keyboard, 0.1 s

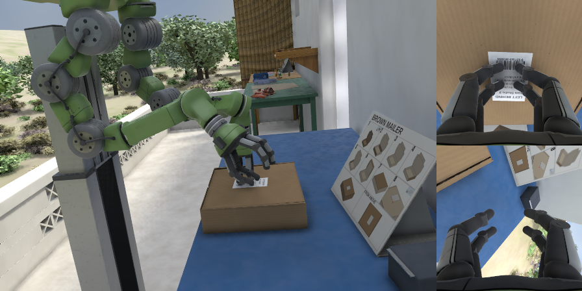R 69 329 910, 61 71 -36, 61 -71 -37, 50, tips 19 -33 147, 18 33 147, -18 33 147, -18 -33 147. L 40 450 1179, 0 100 0, 16 0 99, 17, tips 18 17 147, 18 -17 146, -18 -16 146, -18 16 146. Base. Camera 544, -3 26 96, 99 12 0

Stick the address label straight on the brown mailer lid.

R> x1 L> f1
